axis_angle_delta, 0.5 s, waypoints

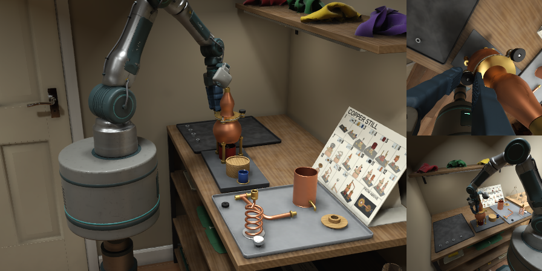R 474 223 229, 5 -17 -98, 28 -94 17, 25. Base. Camera -52 -1566 825, 23 90 -36, 97 -25 -2

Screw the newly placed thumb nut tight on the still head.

position: -1.2 0.3 0.0; rotation: 0.00 0.01 -1.00 56.4; gripper: 1.5
base: 0.0 0.1 0.0
